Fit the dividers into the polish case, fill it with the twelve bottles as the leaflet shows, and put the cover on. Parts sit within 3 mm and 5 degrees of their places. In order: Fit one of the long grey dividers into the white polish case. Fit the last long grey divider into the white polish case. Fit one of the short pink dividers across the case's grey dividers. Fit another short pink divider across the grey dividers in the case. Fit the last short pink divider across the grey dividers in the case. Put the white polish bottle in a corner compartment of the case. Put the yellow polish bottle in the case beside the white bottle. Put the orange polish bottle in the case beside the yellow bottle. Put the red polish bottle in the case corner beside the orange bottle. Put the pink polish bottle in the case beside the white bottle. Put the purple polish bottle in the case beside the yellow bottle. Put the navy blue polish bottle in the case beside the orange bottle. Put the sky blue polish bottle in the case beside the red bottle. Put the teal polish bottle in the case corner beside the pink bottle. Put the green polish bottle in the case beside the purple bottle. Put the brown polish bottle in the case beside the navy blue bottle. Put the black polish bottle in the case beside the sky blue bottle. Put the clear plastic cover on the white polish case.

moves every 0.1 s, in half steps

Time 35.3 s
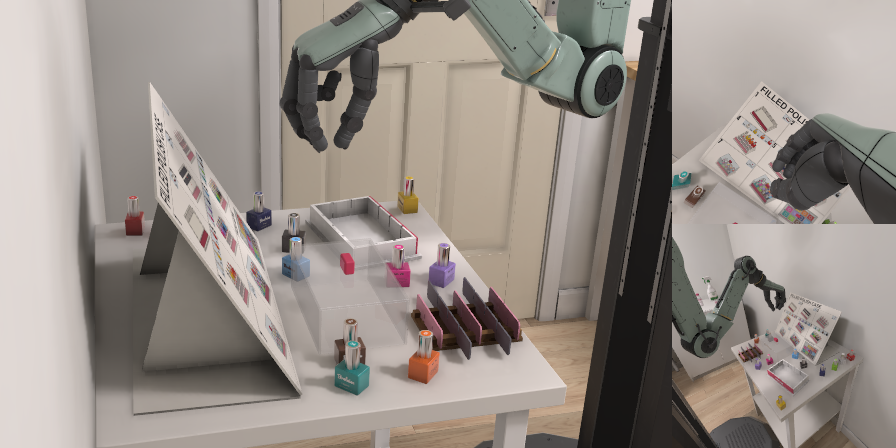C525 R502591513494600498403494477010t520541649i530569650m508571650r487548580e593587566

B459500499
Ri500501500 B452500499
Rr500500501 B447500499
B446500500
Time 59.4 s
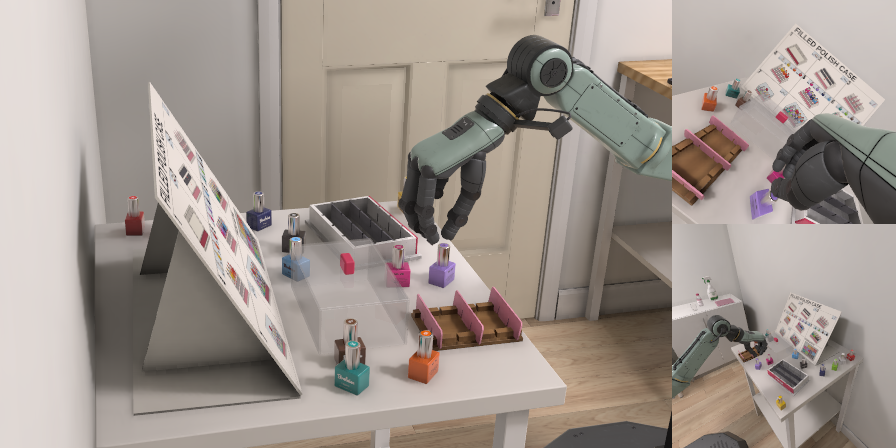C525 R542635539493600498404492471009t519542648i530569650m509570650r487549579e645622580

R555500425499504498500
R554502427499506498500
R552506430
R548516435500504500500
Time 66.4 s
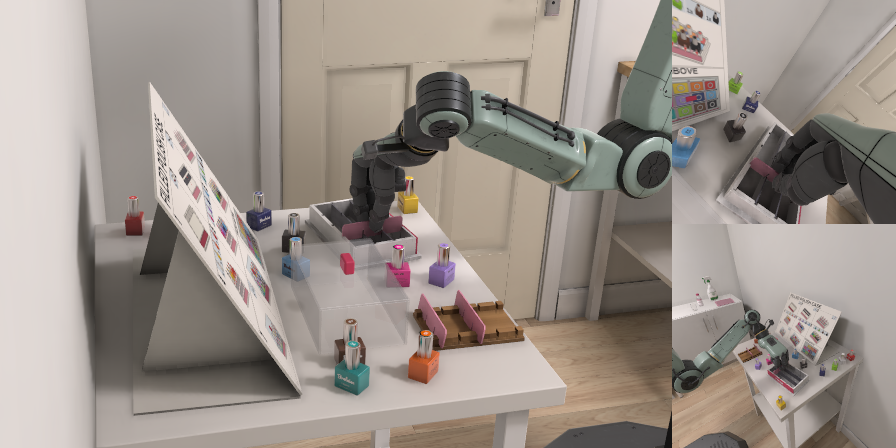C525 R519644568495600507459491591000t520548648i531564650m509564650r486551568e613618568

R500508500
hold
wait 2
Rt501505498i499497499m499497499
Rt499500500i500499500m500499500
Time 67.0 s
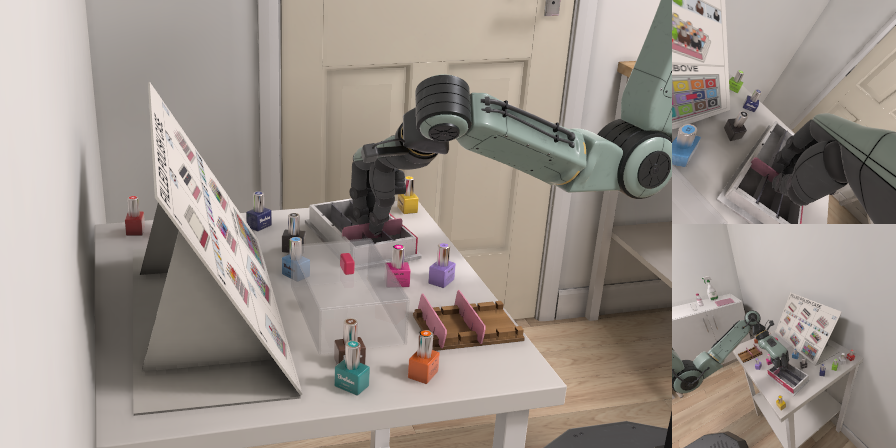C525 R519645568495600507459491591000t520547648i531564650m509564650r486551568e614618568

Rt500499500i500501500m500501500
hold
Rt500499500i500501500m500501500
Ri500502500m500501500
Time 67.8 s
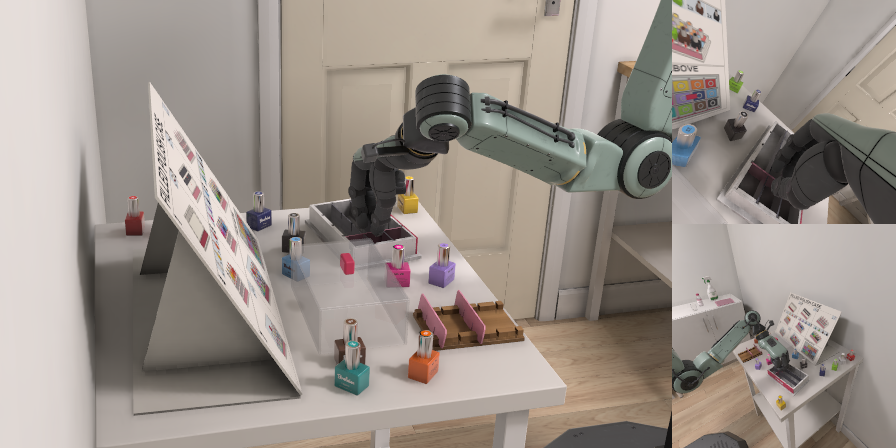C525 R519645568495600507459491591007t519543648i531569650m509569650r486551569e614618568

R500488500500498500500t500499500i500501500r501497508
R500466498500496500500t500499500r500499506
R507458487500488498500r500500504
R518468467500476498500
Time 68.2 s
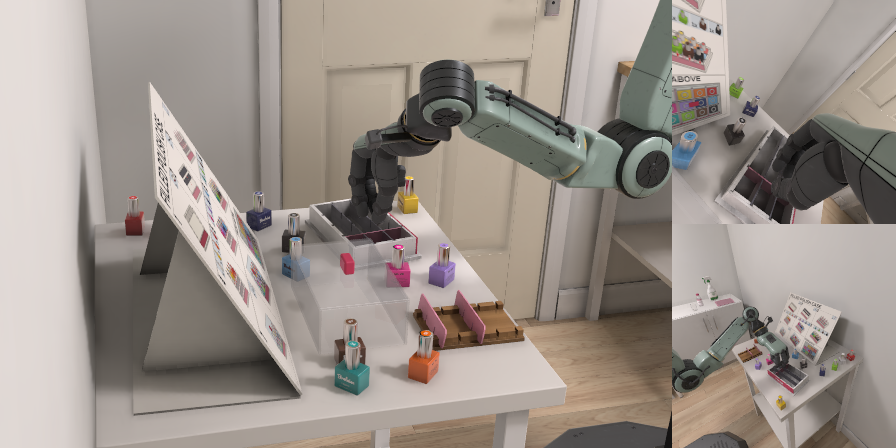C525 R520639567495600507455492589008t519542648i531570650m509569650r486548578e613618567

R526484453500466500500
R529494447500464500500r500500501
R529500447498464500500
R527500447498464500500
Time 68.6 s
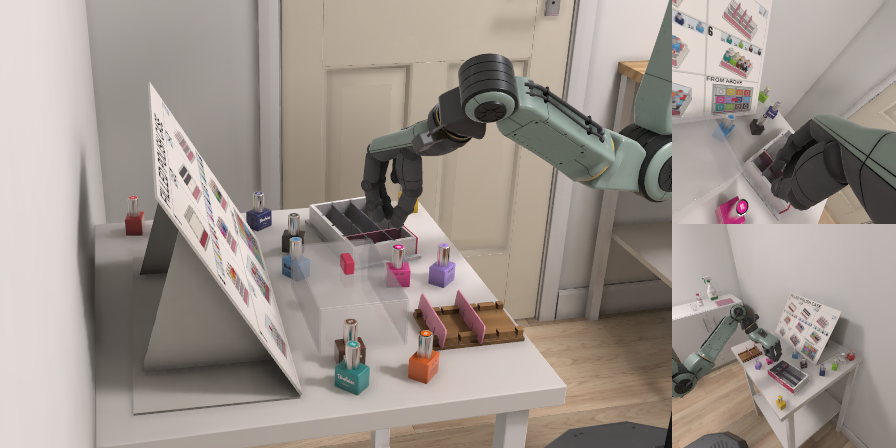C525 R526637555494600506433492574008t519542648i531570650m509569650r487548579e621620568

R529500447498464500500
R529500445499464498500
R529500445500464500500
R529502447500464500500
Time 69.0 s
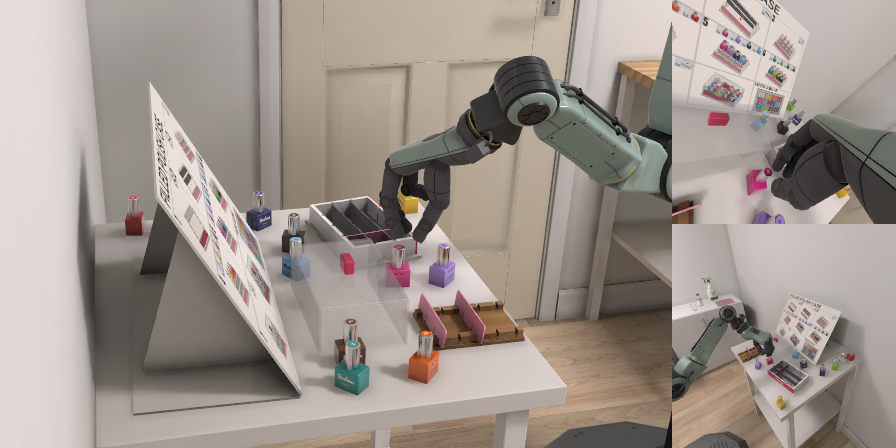C525 R532637543493600504415492552008t519542648i531570650m509569650r487548580e628621571

R529500447498464500500
R527500447499464498500
R527500447499464498500
R529502447498464500500
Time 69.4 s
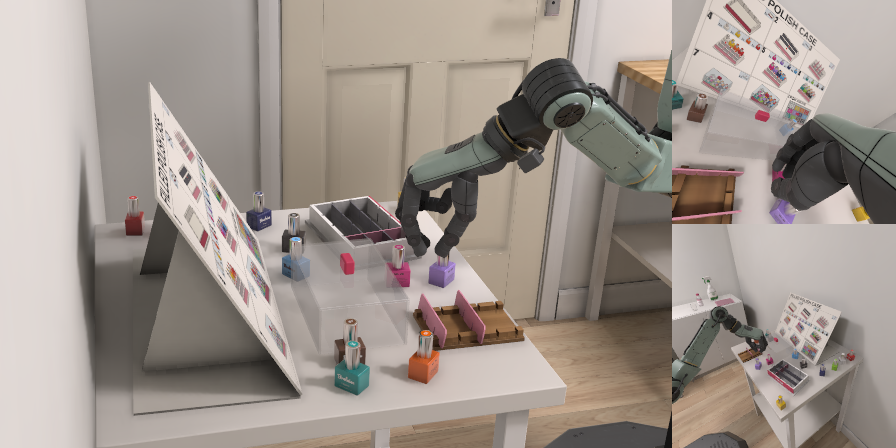C525 R538637531493600502404493527008t519542648i531570650m509569650r487548580e633621573

R529500447498462500500
R529500447500464500500
R527506447500464500500
R527512449498464500500
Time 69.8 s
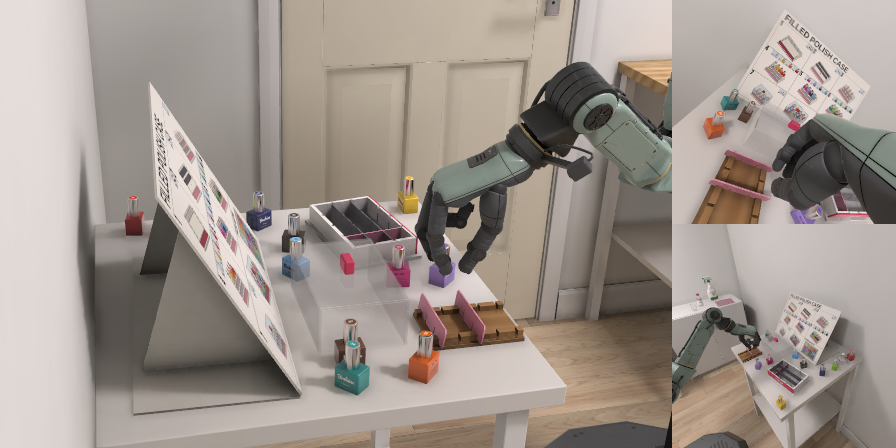C525 R545637519492600501400492498008t519542648i531570650m509569650r487548580e636622575

R522520458499468498500
R515530473499474498500
R507528487498482500500
R501514496
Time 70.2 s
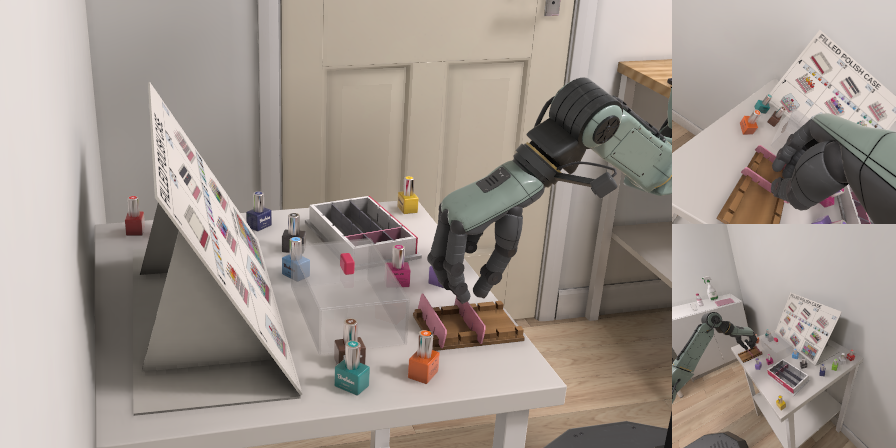C525 R548643512493600499403493478008t519542648i531570650m509569650r487548580e639622577

hold
hold
hold
hold
R503512503
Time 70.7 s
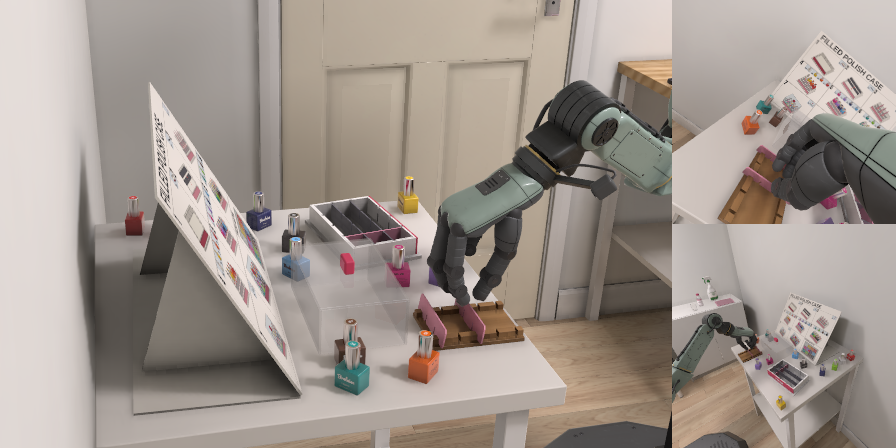C525 R548643512493600498403493478008t519542648i531570650m509569650r487548580e639622578

R505526503
R504528501
R502524500
R500514500
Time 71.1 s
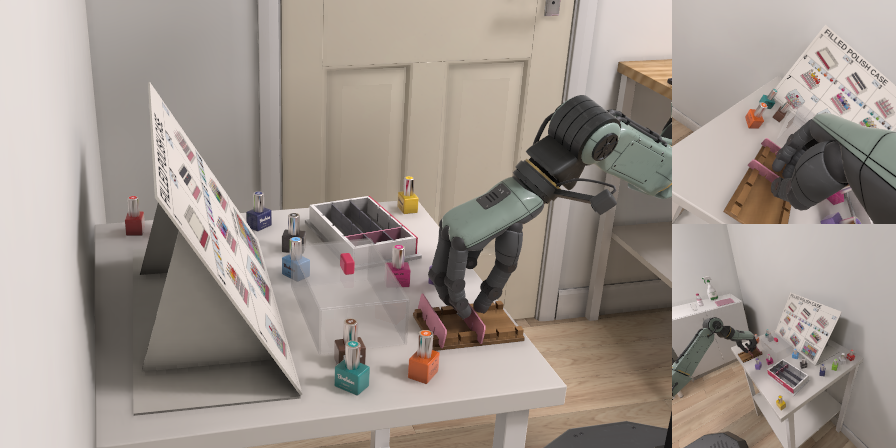C525 R549648512493600498403493478008t519542648i531570650m509569650r487548580e641622580

hold
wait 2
Rt500503500i500497500m499496500
Rt500504500i500495500m499494500
Rt500504500i500495500m500494500
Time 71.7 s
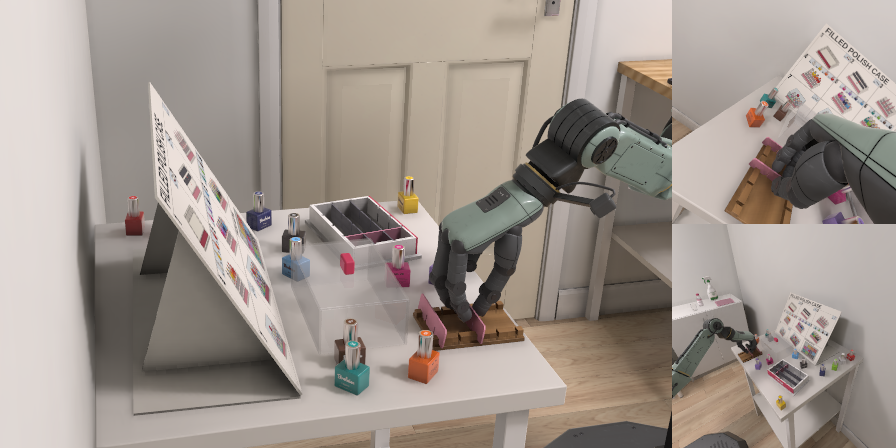C525 R549649512493600498403493478003t519545649i531567650m508566650r487548580e641622580

Rt500504500i500495500m500496500
R502500500t500502500i500499500m500498499
R508500502t501506498i499498499m500497498r500501498
R512502503t501511496i498496498m499495497r500500496
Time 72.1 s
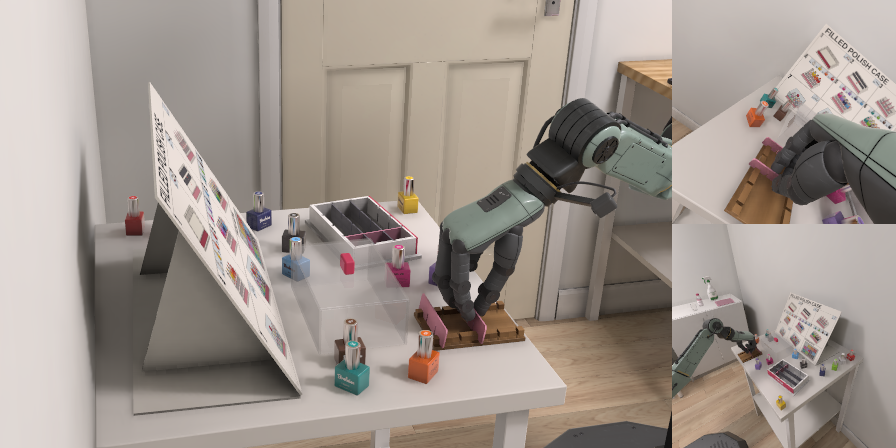C525 R550649512493600498403493478000t519546649i531565650m508564650r487548579e642622580

R512500503t501512495i498495497m499494496
R512500503t501512496i499493498m499493497r500500497
R510500502r500500497
R510500502r500500497
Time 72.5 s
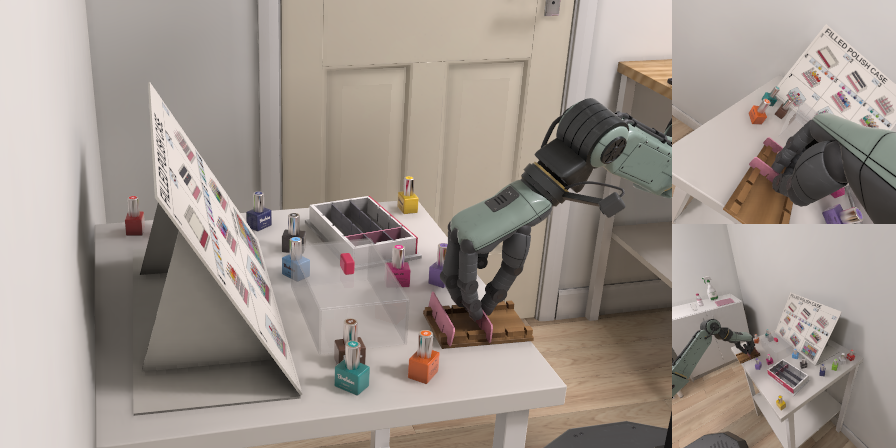C525 R552649513493600498403493478000t519547648i531564650m508563650r487548574e643622582

R510500502r500501497
R512500503r500501497
R510500502
Rr500501497
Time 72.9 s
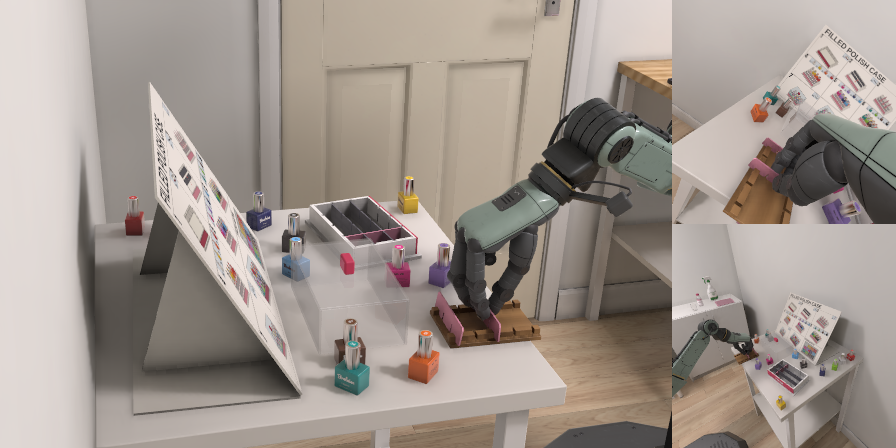C525 R554649513493600498403493478000t519547648i531563650m508563650r487549571e644621583

hold
R500500500
Rr500502498
R500498500
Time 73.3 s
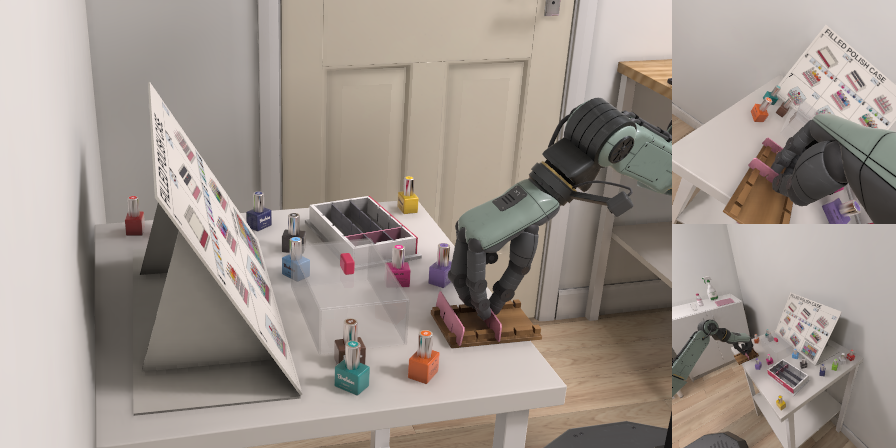C525 R554649513493600498403493478000t519547648i531563650m508563650r486551568e645621583

R500496500
R500484500500502500500
R500464502500506500500
R496450509500514500500
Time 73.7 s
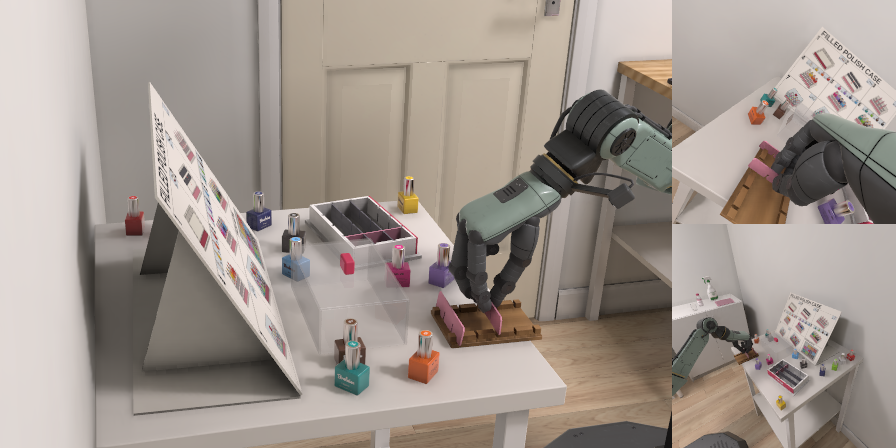C525 R554645514493600498402493480000t519547648i531563650m508563650r486552567e643622582

R484446525500526500500
R474450541500534500500
R467464554500538498500
R461474561500538498500
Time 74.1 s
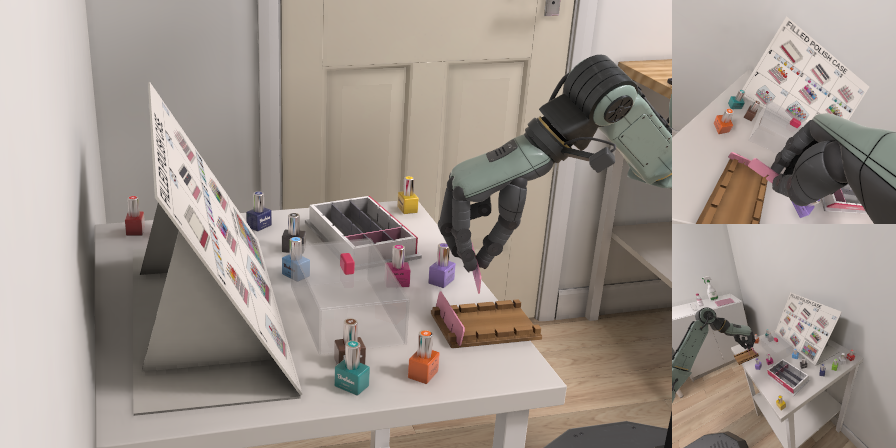C525 R550635520492600499400492500000t519547648i531563650m508563650r486552567e638622577

R458484564502538500500
R460490566502538500500
R459494568502538500500
R457498568502538500500
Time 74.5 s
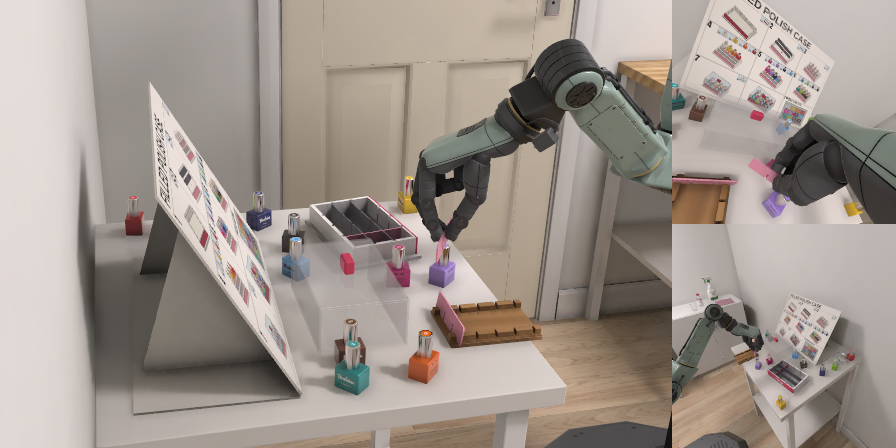C525 R540632537493600501405493532000t519547648i531563650m508563650r486552567e634621574

R458500566502538500500
R458500566502538500500
R458500566501538502500
R460502566501538502500
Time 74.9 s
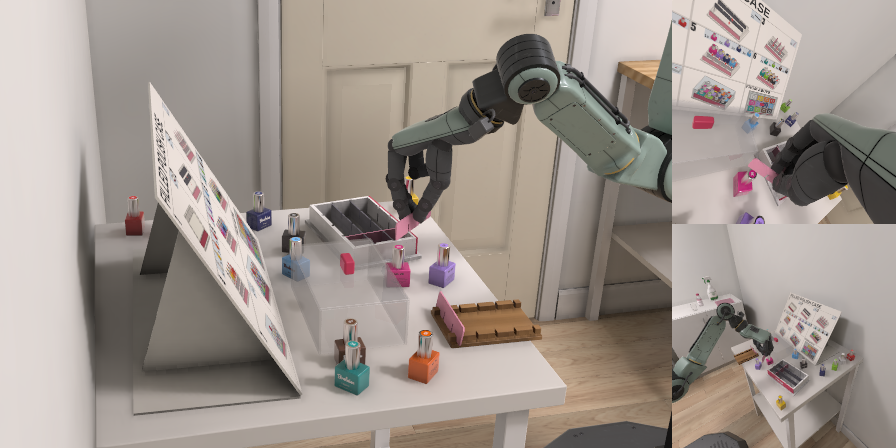C525 R531631551493600503419493558000t519547648i531563650m508563650r486552567e627621571

R460502566502538500500
R458502566500538500500
R457502568500538500500
R460506566502536500500
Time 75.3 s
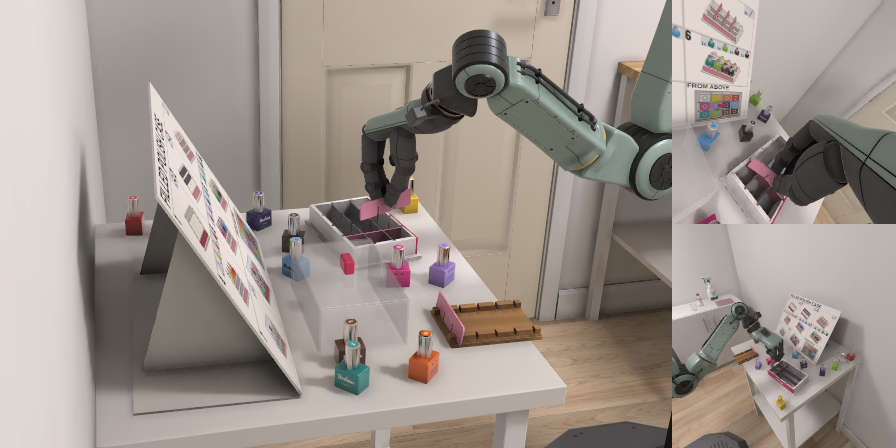C525 R522632566495600504439494579000t519547648i531563650m508563650r486552567e617619569

R460516563502536500500
R468528550502534500500
R481538528502524500500
R493538513502512500500
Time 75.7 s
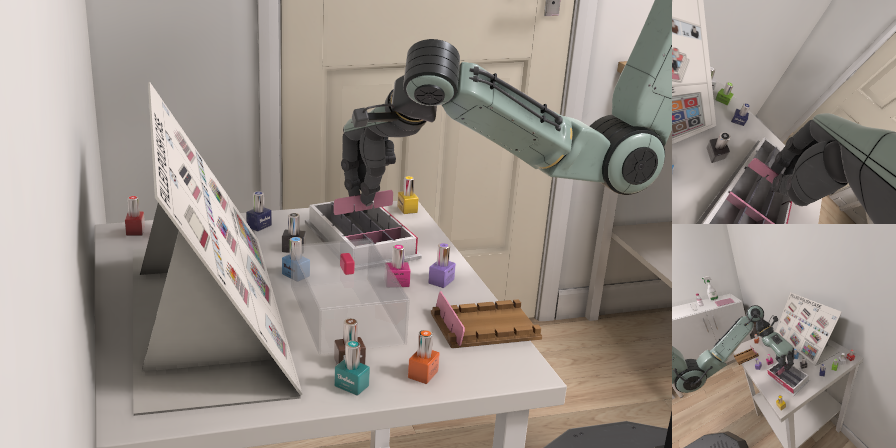C525 R515638577496600506459493591000t519547648i531563650m508563650r486552567e610617569

R499520504501504502500
hold
R500500498500500500500
hold
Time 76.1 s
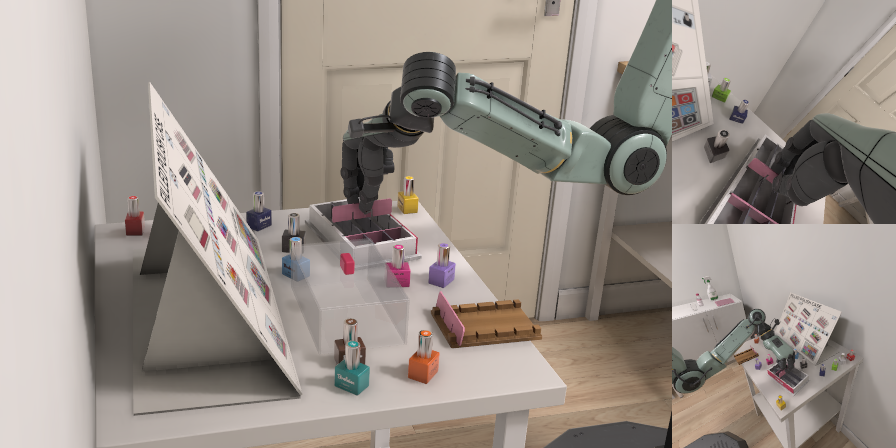C525 R515640577496600506461493592000t519547648i531563650m508563650r486552567e610617570

hold
hold
R500502500502500500500
R500506502504498501500
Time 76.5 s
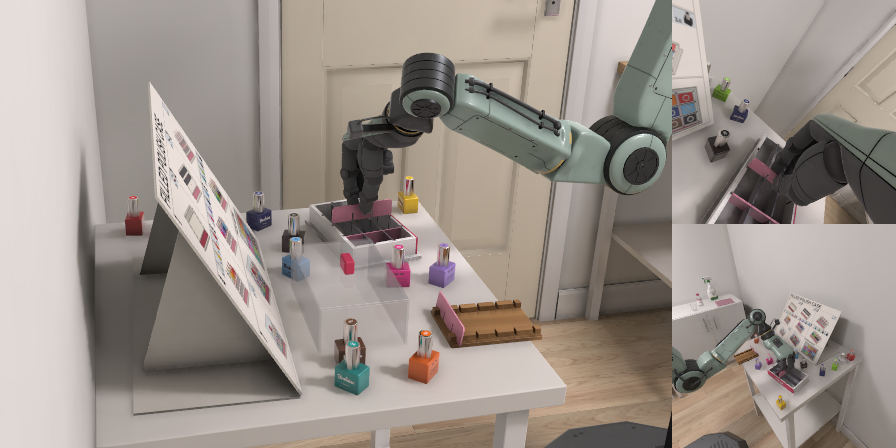C525 R515641577496600507461492592000t519547648i531563650m508563650r486552567e610617570

R500508502
R500506500
R500504500500496500500
R498502500500494500500
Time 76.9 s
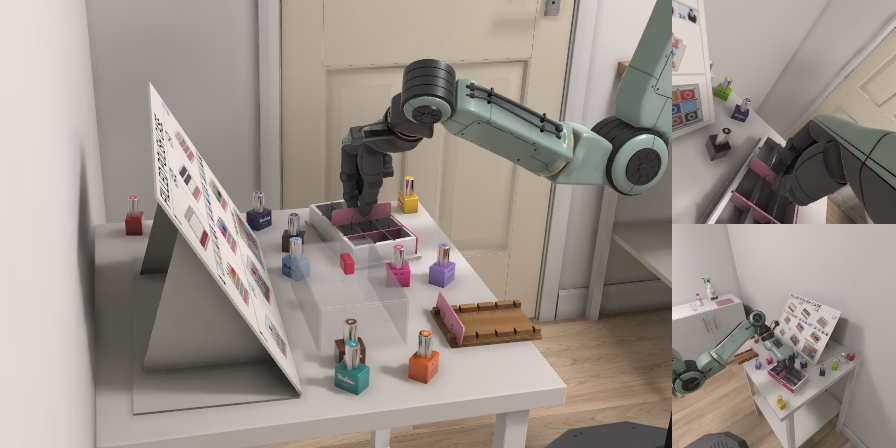C525 R515642577495600508459491591000t519547648i531563650m508563650r486552567e611617570

R500502502500498500500
R500502500500504500500
R500502500500508500500
R502502499500510500500
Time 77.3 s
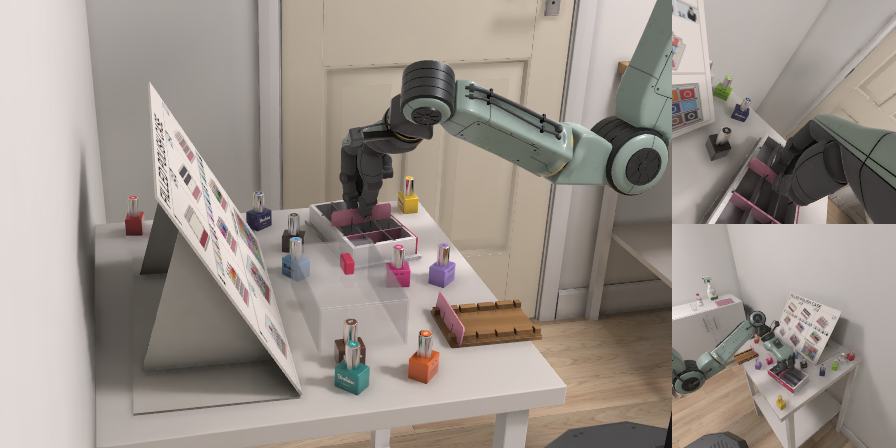C525 R515642577496600508461491591000t519547648i531563650m508563650r486552567e611617570

hold
R500500500500500500500
R500502502500496500500
R500506502500494500500
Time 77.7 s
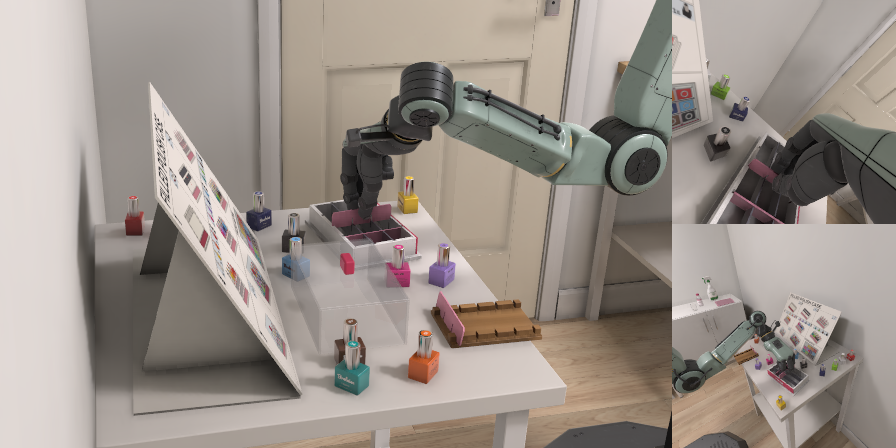C525 R515643577496600508462491592000t519547648i531563650m508563650r486552567e611617570

R500510500
R500510500
R500508500
hold
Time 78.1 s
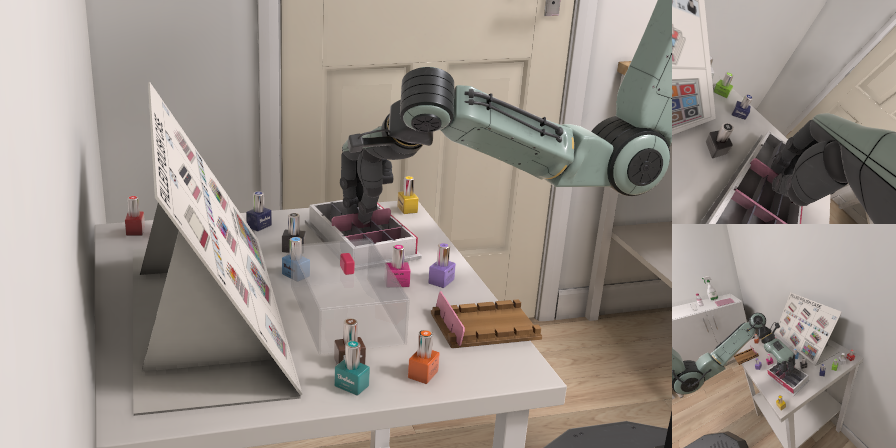C525 R515645577495600508460491591000t519547648i531563650m508563650r486552567e612618570

hold
hold
Rt501506499i499497499m500497499
Rt499500500i500499500m500499500
Rt500499500i500501500m500501500
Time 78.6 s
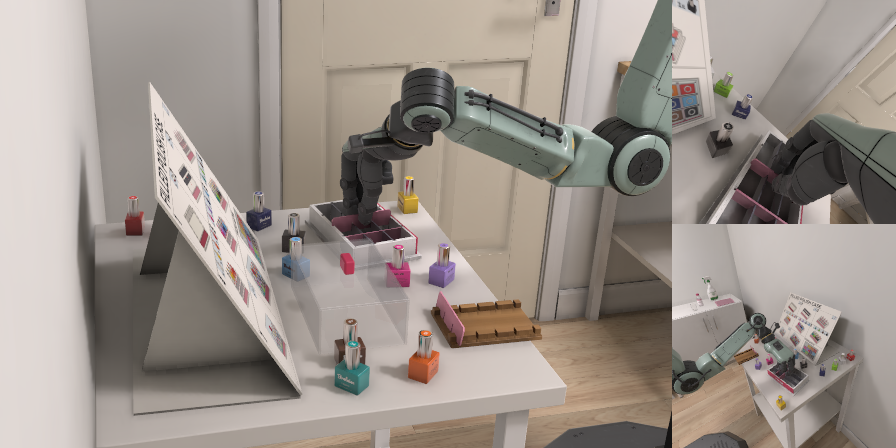C525 R515645577495600508460491591000t519545649i531564650m508564651r486552567e612618570

hold
Rt500500499i500501500m500501500
Rt500499500i500502500m500501500
Rt500496500i500504500m500504500
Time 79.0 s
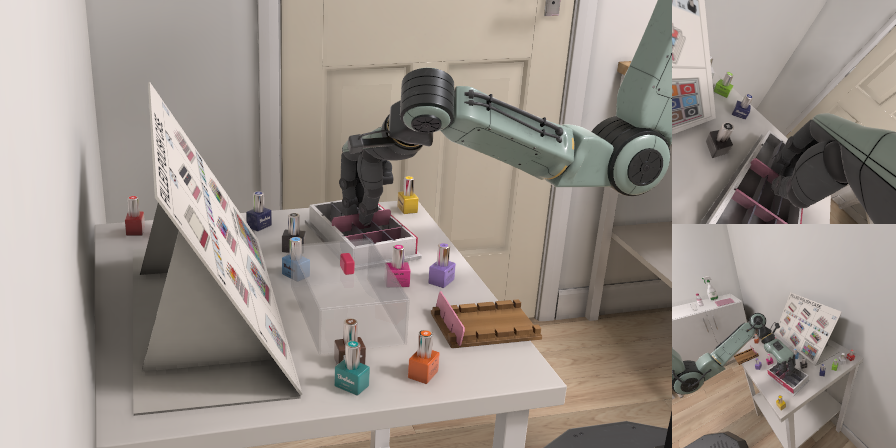C525 R515645577495600508460491591001t519544648i531565650m508565651r486552567e612618570

Rm500505500
Rt500498500i500504500m500505500r500498504
Rt500501500m500502500r500497507
R500486498i500501500r500497508
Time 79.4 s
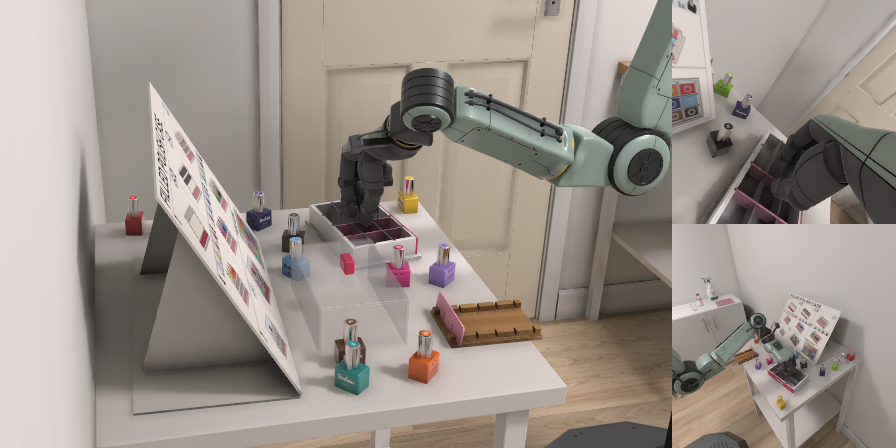C525 R515645577495600508460491591009t519542649i531570650m508570650r487550571e612618570

R500464498500496500500m500500499r500499507
R506458483500488500500r500500505
R516470461500474500500r500500503
R524484444500466500500r500500502
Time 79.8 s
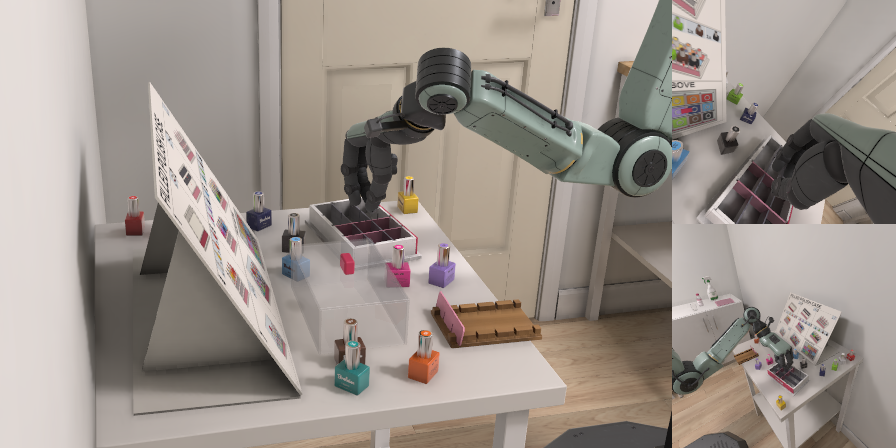C525 R517637571494600507448491585008t519543649i531570650m508570649r487549579e613618569

R527494437498464500500
R526498434498462500500
R525500436500462498500
R527502437500464498500
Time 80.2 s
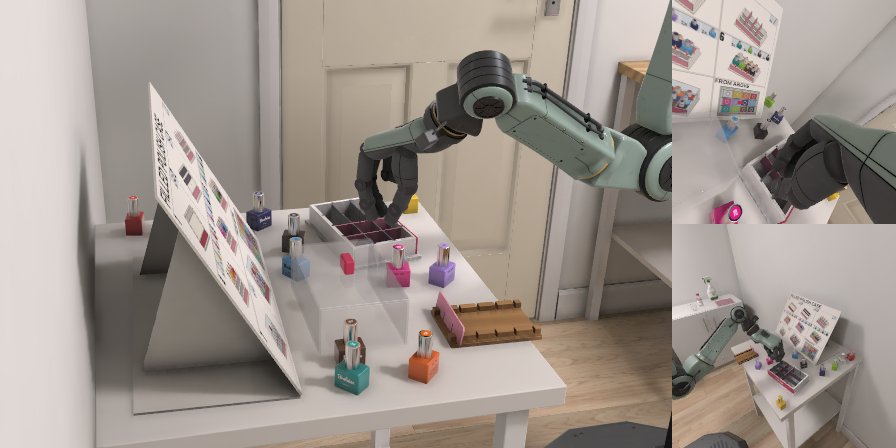C525 R523637557493600506426491567008t519543649i531570650m508570649r487549579e621620570

R526502434498464500500
R525500436498464500500
R525500436498462500500
R527500437499462498500
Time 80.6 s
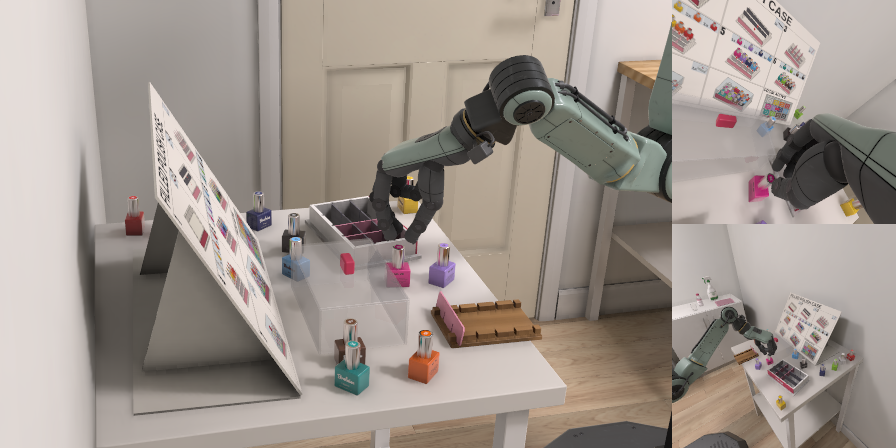C525 R529637542492600504410491543008t519543649i531570650m508570649r487549579e628621571

R525500436499464498500
R525500436498464500500
R525500436498464500500
R525500436498464500500
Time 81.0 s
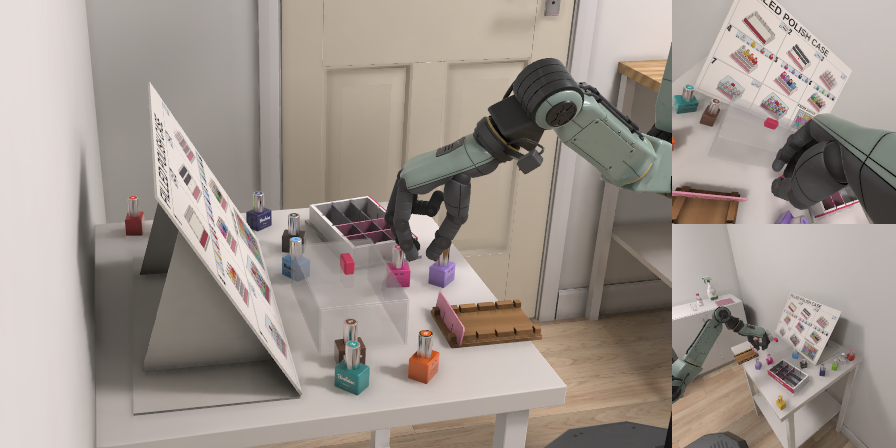C525 R535637528492600501402492516008t519543649i531570650m508570649r487549579e631621572

R525502436498464500500
R525506436499462498500
R525512438500462498500
R520520451500468500500
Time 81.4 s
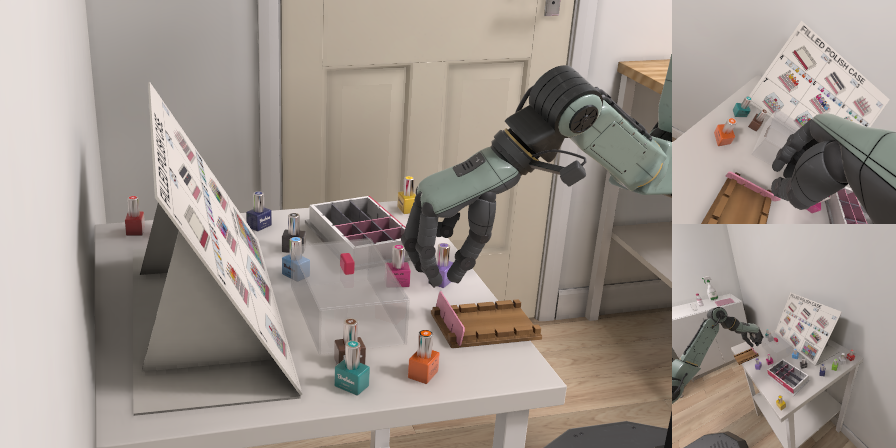C525 R540638514493600500401493488008t519543649i531570650m508570649r487549579e632621572

R512530468498476500500
R506528485498486500500
R501514496498494500500
hold
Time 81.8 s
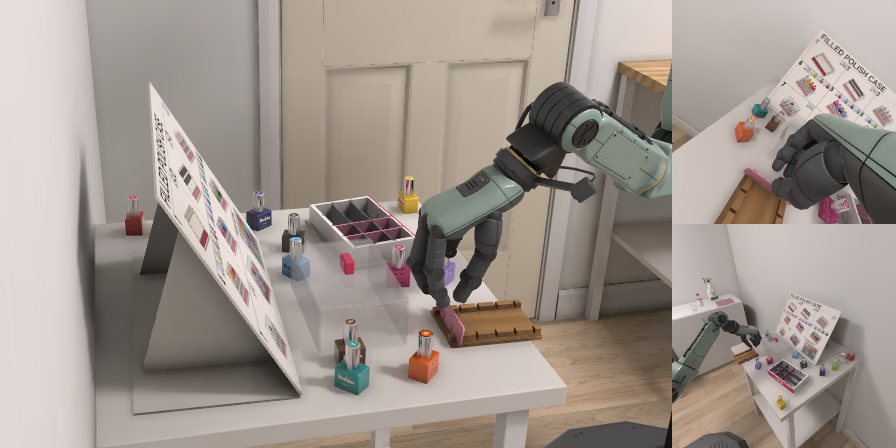C525 R542643510493600499403493478008t519543649i531570650m508570649r487549579e634621574

hold
hold
hold
R503514503500502500500
R505526503500504500500
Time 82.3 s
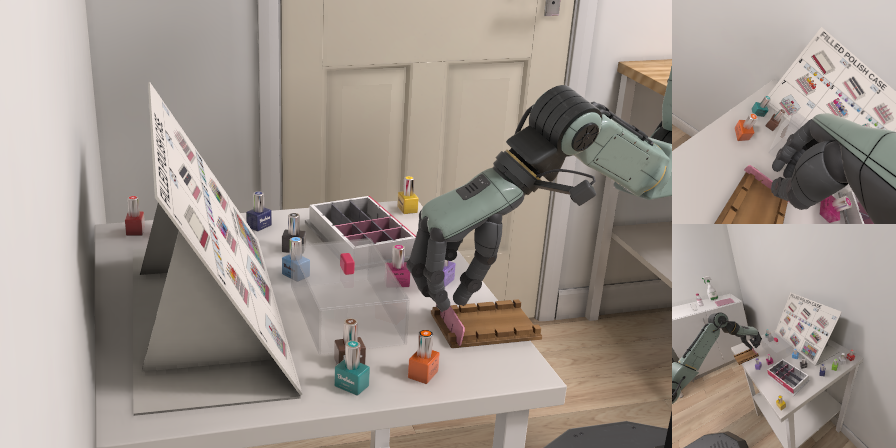C525 R542645511493600498402493480008t519543649i531570650m508570649r487549579e635621574

R503528503
R500522500
R500514500
hold
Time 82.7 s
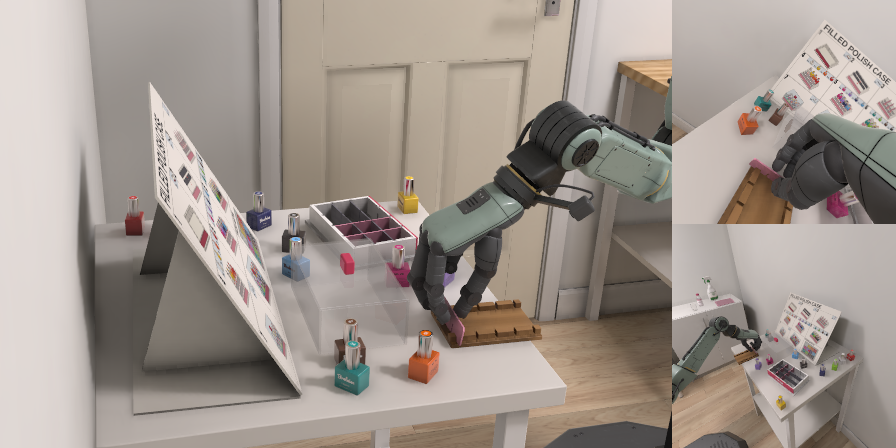C525 R542649511493600498402493480008t519543649i531570650m508570649r487549579e637622576

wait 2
Rt500503500i500496500m500497500
Rt500505500i500494500m500496500
Ri500494499m500496500
Rt500505500i500495499m500496500
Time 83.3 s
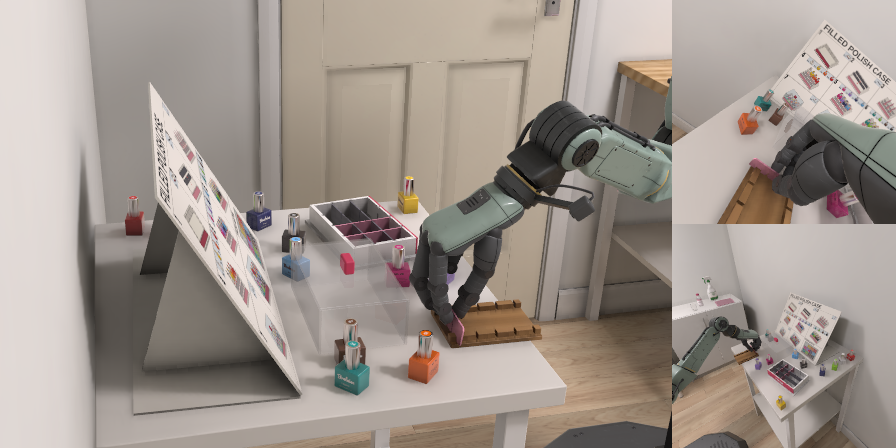C525 R542649511493600498402493480001t519546649i531565650m508567650r487549579e637622576

R500486500t500499500i500499500m500496501
R500464500t501503499i499498500m500500499
R499442504500504500500t501508497i498496498m500498498r500500498
R495430511500512500500t501514495i498494497m500497497r500500496
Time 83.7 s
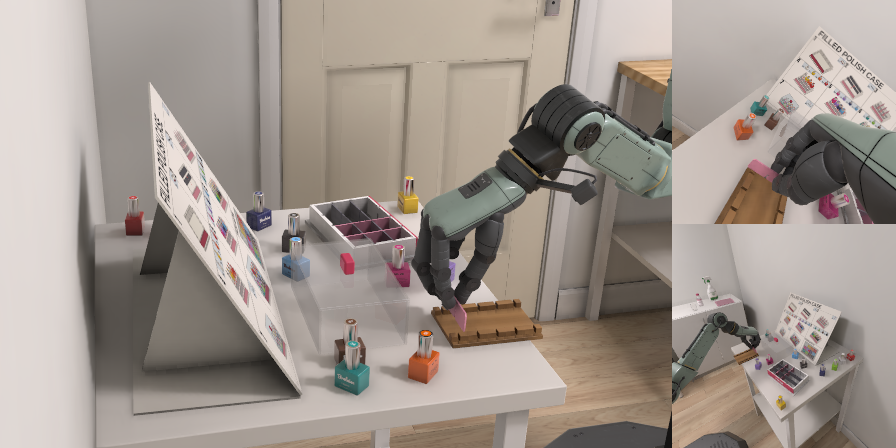C525 R542642511493600498402492482000t519547649i531564650m508566649r487549579e635621574

R487436528500522500500m500495498
R478458550500530498500i499494498r500500497
R472478567500534498500r500500497
R470490573500536500500m499495497r500500497
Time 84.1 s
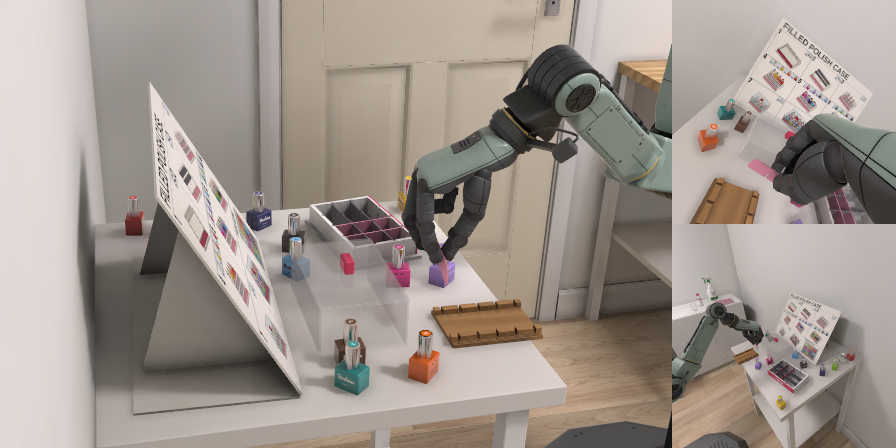C525 R538632521493600499400493502000t519548648i531564650m508566650r487549574e630621571

R470496575500536500500r500501497
R468500575502538500500r500501497
R468500575502538500500
R468500575502536500500r500501497
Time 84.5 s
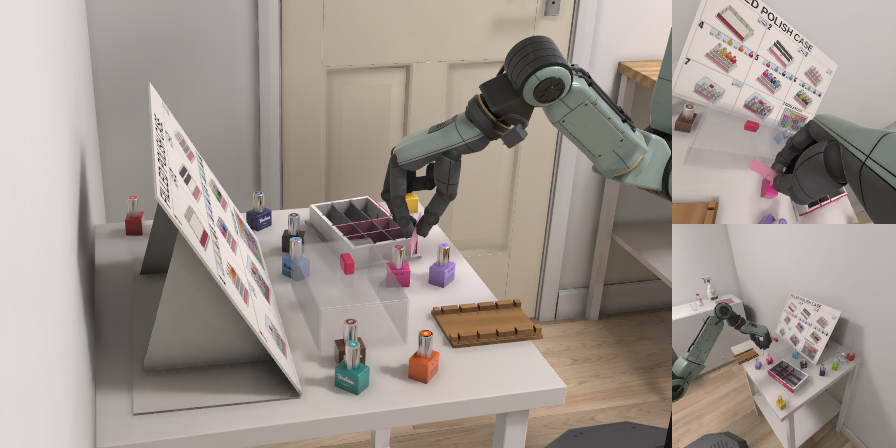C525 R531631538493600501405493530000t519548648i531564650m508565649r487550571e628621571

R468502575502536500500
R468502573502536500500
R470500573502536500500r500501499
R470500575502536500500
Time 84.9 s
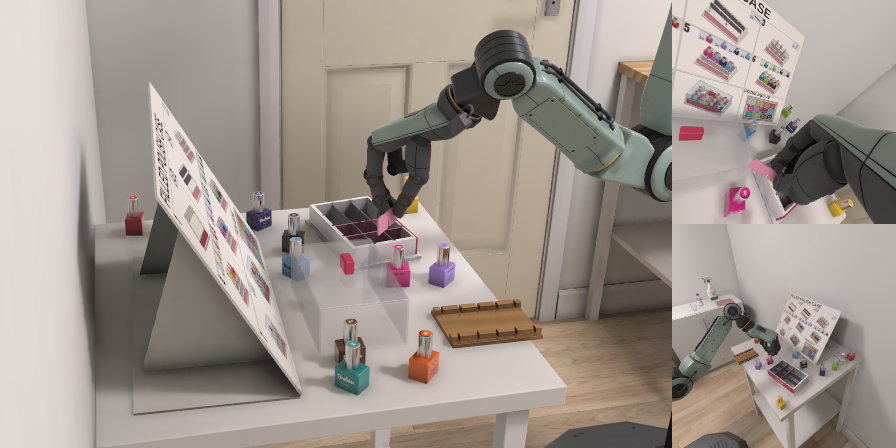C525 R524631555494600503417493555000t519548648i531564650m508565649r486551568e623620571

R468500575501538502500
R468500575501538502500
R468500573500536500500
R470504573500536500500
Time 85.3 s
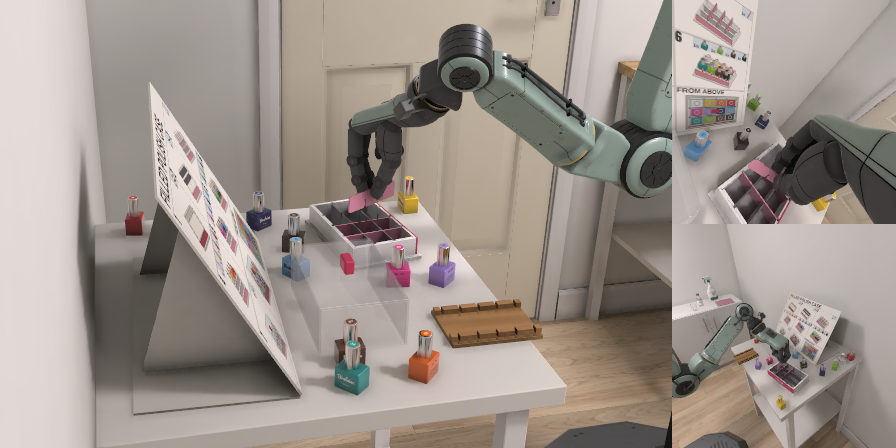C525 R518631571494600504436493576000t519548648i531564650m508565649r486552568e615618571

R471512571502536500500
R472522567502534500500
R478532548502528500500
R488540524502520500500
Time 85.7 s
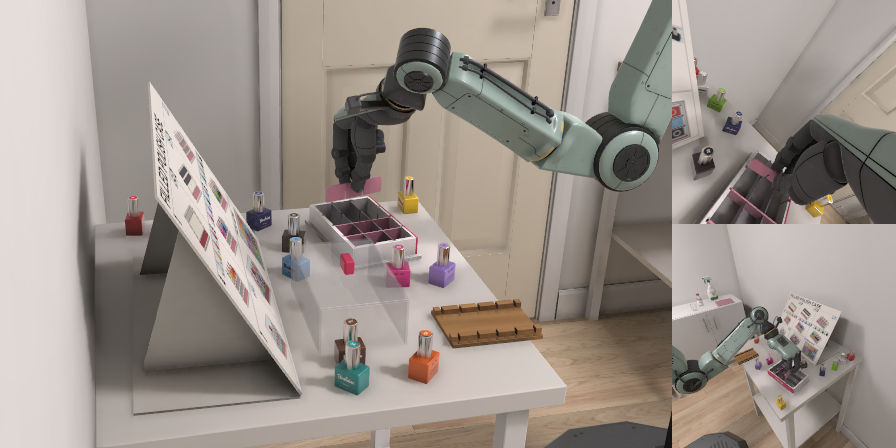C525 R512636585496600505457493590000t519548648i531564650m508565649r486552568e608616572

R498534508502510500500
R500516502
hold
hold
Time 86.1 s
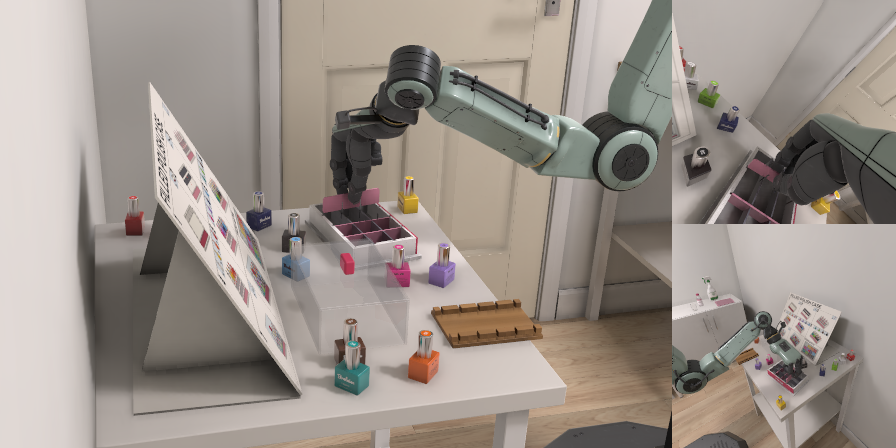C525 R511640587496600506461493592000t519548648i531564650m508565649r486552568e608617572

hold
hold
R500502498500506500500
R500506498500510500500
R498508500
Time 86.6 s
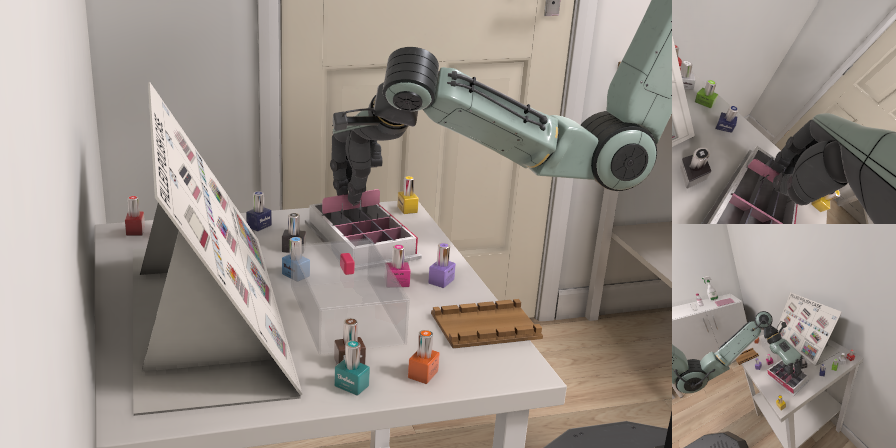C525 R511641586496600506464493593000t519548648i531564650m508565649r486552568e607616572

R500506502
R500504502500498500500
R500502500500494502500
R500500500500498500500
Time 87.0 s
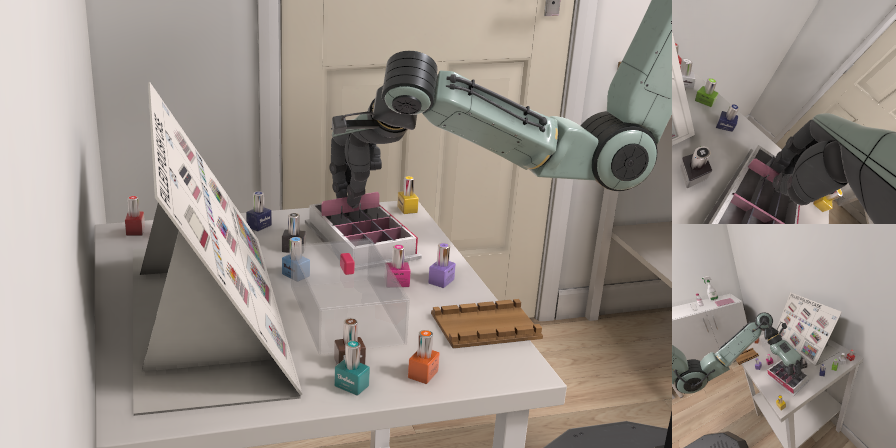C525 R511642586495600506463492593000t519548648i531564650m508565649r486552568e608617572

R500502500500504500500
R500502498500508500500
R502502499500510500500
hold
